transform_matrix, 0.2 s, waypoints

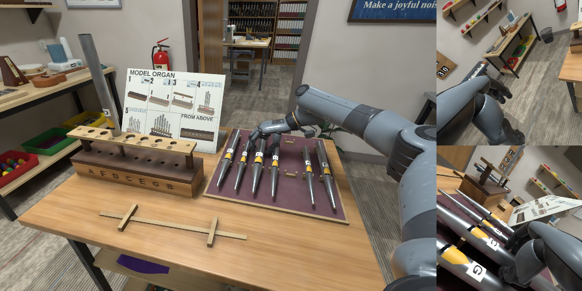R 649 -454 43, 16 20 -97, 62 74 26, 34, tips 17 22 123, 26 72 125, 6 72 124, -13 41 66. L 458 442 288, 1 0 -100, -95 -31 -1, 68, tips 17 -4 124, 27 -89 125, 6 -89 125, -13 -40 66. Base. Head -25 33. Camera 131 -38 475, 76 -36 -54, -43 -90 0
right matrix: -0.767 0.620 0.164 0.649 0.641 0.741 0.200 -0.454 0.002 0.259 -0.966 0.043; gripper: 0.034; thumb: 0.017 0.022 0.123; index: 0.026 0.072 0.125; middle: 0.006 0.072 0.124; ring: -0.013 0.041 0.066
left matrix: 0.312 -0.950 0.011 0.458 -0.950 -0.312 -0.001 0.442 0.004 -0.010 -1.000 0.288; gripper: 0.068; thumb: 0.017 -0.004 0.124; index: 0.027 -0.089 0.125; middle: 0.006 -0.089 0.125; ring: -0.013 -0.040 0.066
base: 0.000 0.000 0.000
head: -0.441 0.572

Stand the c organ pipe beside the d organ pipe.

right matrix: -0.767 0.620 0.165 0.648 0.641 0.740 0.202 -0.454 0.003 0.261 -0.965 0.043; gripper: 0.026; thumb: 0.017 0.026 0.123; index: 0.025 0.067 0.125; middle: 0.006 0.067 0.124
left index: 0.028 -0.090 0.125; middle: 0.006 -0.090 0.125
head: -0.438 0.574
